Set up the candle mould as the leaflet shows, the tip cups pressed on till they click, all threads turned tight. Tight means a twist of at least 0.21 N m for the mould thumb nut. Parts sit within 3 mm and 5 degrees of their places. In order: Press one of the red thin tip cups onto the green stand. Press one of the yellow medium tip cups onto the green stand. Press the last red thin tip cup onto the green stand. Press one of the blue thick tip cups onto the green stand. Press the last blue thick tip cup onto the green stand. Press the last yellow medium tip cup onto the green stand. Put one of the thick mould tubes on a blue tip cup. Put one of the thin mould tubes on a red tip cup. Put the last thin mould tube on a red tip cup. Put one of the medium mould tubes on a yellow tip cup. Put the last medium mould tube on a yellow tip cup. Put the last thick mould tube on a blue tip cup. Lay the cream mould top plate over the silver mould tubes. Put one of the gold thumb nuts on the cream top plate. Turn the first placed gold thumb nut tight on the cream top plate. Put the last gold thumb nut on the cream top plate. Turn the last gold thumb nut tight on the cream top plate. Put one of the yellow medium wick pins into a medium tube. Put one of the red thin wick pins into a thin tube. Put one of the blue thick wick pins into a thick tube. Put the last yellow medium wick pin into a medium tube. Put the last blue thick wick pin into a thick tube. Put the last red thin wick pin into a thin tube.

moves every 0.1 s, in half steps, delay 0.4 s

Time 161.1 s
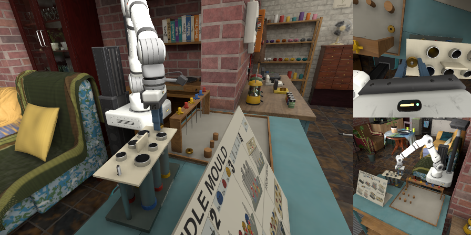C523 R481563384500600499465500406029e456459462

R499500499501614499500
R499500499501614499500
R499500499501614499500
R499500499500614500500
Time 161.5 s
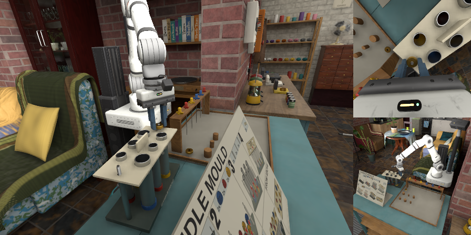C523 R481563384500600500408500462029e456459462

R499500499500614500500
R499500499500614500500
R499500499500614500500
R499500499500614500500
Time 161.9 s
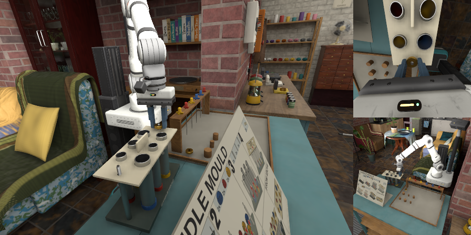C523 R481563384500600500409500542029e456459462

R499500499500614500500
R499500499500614500500
R497500500500614500500
R497500500500614500500
